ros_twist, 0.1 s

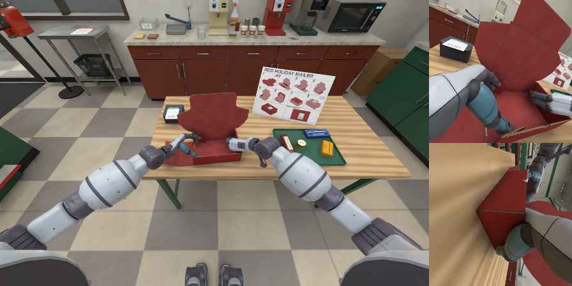R 688 -121 27, 79 -1 -61, 0 100 -2, 3, tips 18 44 152, 28 67 152, 7 69 154. L 621 91 57, 9 -82 -57, -99 -11 1, 101, tips 22 2 153, 30 -119 154, 6 -118 155. Base. Head 0 52. Camera 135 0 716, 62 0 -79, 0 -100 0

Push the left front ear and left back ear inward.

right_twist: {linear: {x: 0.000, y: 0.000, z: 0.000}, angular: {x: 0.00, y: 0.00, z: 0.00}}
right_gripper: {position: 0.000}
right_thumb: {thumb_x: 0.000, thumb_y: 0.000, thumb_z: 0.000}
right_index: {index_x: 0.000, index_y: 0.000, index_z: 0.000}
right_middle: {middle_x: 0.000, middle_y: 0.000, middle_z: 0.000}
left_twist: {linear: {x: 0.009, y: -0.003, z: -0.001}, angular: {x: 0.00, y: 0.00, z: 0.00}}
left_gripper: {position: 0.118}
left_thumb: {thumb_x: 0.001, thumb_y: 0.015, thumb_z: -0.001}
left_index: {index_x: 0.000, index_y: 0.000, index_z: 0.000}
left_middle: {middle_x: -0.008, middle_y: -0.013, middle_z: -0.008}
cmd_vel: {linear: {x: 0.000, y: 0.000}, angular: {z: 0.00}}
head: {pan: 0.00, tilt: 0.00}
